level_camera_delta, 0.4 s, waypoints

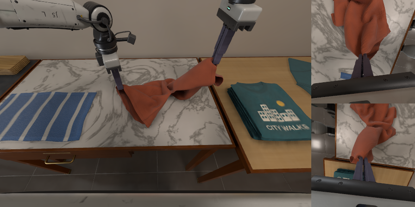R 220 245 397, 0 100 -1, -2 1 100, 4. L -159 370 389, 0 100 0, 36 0 -93, 3. Base. Head 0 52. Camera 685, 0 79 62, 100 0 0

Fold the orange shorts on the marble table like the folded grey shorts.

R494494490500500500498 L474455489499513500503 B500500500 E500499
